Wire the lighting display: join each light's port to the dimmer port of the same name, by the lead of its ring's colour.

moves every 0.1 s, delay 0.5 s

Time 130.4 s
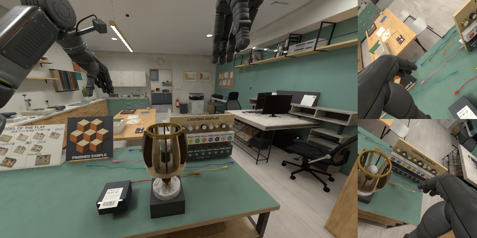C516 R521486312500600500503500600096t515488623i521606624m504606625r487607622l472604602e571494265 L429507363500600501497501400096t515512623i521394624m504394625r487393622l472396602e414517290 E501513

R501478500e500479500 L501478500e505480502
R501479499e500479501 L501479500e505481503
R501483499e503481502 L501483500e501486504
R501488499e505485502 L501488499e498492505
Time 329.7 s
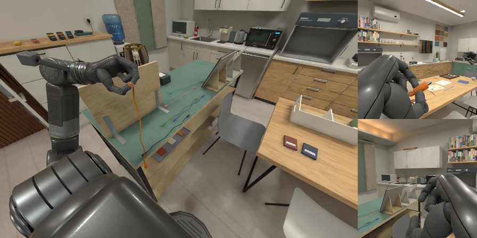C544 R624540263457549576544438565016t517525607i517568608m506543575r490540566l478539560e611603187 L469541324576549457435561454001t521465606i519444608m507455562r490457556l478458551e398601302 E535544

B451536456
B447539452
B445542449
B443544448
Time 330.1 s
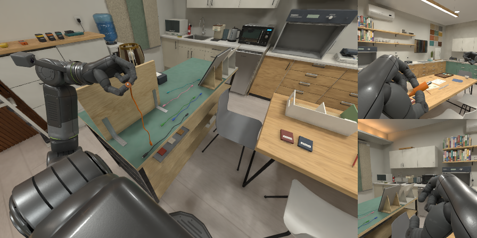C544 R623540262457549576544438565016t517525607i517568608m506543575r490540566l478539560e608603184 L468541323576549457435562455001t521465606i519444608m507455562r490457556l478458551e396601301 E535544

B443543449
B445542451
B446541451
B449538454
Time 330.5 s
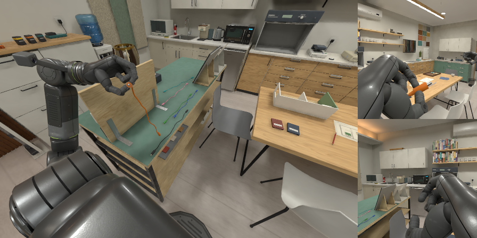C544 R623540262457549576544438565016t517525607i517568608m506543575r490540566l478539560e607603183 L469541323576549457435561455001t520465606i519444608m507455562r490457556l478458551e396601302 E535544

B453535457
B459531463
B464526468
B470521474
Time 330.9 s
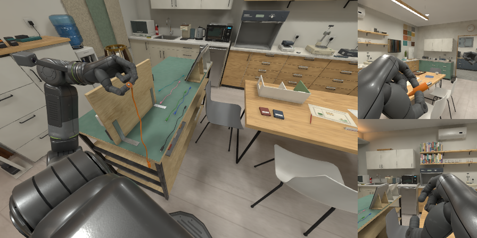C544 R623539262457549576544438565016t517525607i517568608m506543575r490540566l478539560e609603185 L469541323576548457436562455001t520465606i519444608m507455562r490457556l478458551e398601303 E535544

B478516480
B486510487
B494504495
B496506500
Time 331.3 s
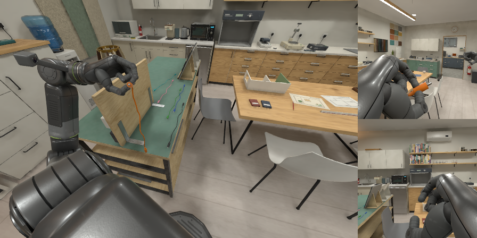C544 R624539263457549576544438565016t517525607i517568608m506543575r490540566l478539560e611603186 L469541324576548457436562455001t520465606i519444608m507455562r490457556l478458551e399601302 E535544

B493515504
B486527505
B480538508
B476548509
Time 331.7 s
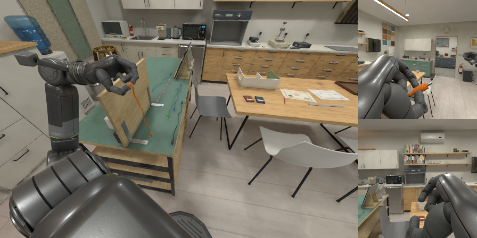C544 R624539263457549576544438565016t517525607i517568608m506543575r490540566l478539560e614603188 L469541324576548457436562455001t520465606i519444608m507455562r490457556l478458551e400601302 E535544

B473554511
Lt499489495 B471557511
B470557512
B471556511
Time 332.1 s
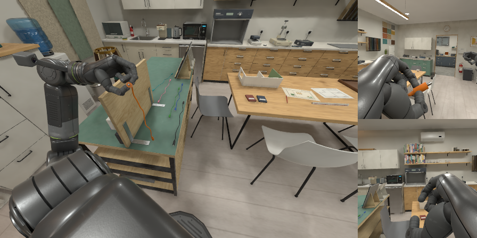C544 R622541263456548576545438565016t517525607i517568608m506543575r490540566l478539560e607603188 L468541324576549457435561455001t520465606i519444608m507455562r490457556l478458551e393601301 E535544

B474551511
B477545509
B481537508
B487526505
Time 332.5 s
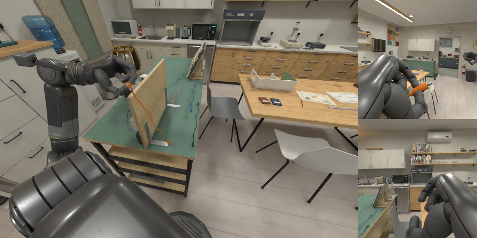C544 R623539262457549576544438565016t517525607i517568608m506543575r490540566l478539560e609603188 L469541323576548457436562455001t519465606i519444608m507455562r490457556l478458551e396601301 E535544

B493514503
B500507503
B510512509
B520525517
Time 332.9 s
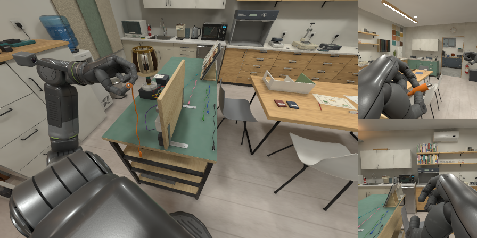C544 R623539262457549576544438565016t517525607i517568608m506543575r490540566l478539560e612603187 L469541323576548457436562455001t518465606i519444608m507455562r490457556l478458551e398601301 E535544

B527537524
B530543528
B530543528
B526537524
